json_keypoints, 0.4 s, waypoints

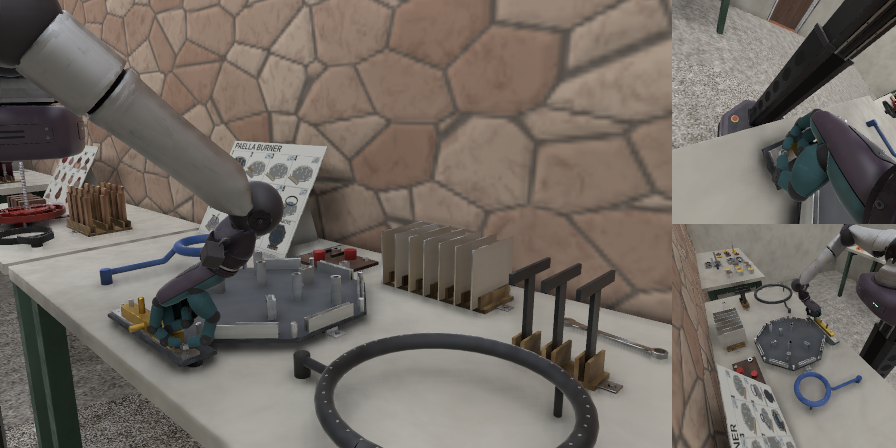R 256 -267 844, 0 0 -100, -84 54 0, 2, tips 18 34 106, 18 58 108, 6 45 63, -10 43 56, -22 42 51. Base. Camera 157 -1024 1189, 41 89 -22, 91 -42 -2
{"arm": {"points": [256.3, -266.8, 964.3, 265.6, -273.0, 844.3, 246.7, -260.9, 844.3], "thumb": [18.0, 33.8, 106.0], "index": [18.4, 57.7, 107.8], "middle": [6.0, 44.8, 63.1], "ring": [-10.0, 42.5, 56.0], "little": [-21.8, 42.1, 50.8]}, "base": [0.0, 0.0, 0.000]}

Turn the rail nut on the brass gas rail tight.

{"arm": {"points": [255.7, -266.9, 963.7, 268.4, -275.2, 843.7, 242.8, -258.9, 843.7], "thumb": [17.9, 29.1, 106.1], "index": [17.3, 63.0, 107.9], "middle": [6.0, 44.8, 63.0], "ring": [-9.7, 42.2, 56.0], "little": [-21.4, 42.1, 50.7]}, "base": [-0.1, 0.0, 0.000]}
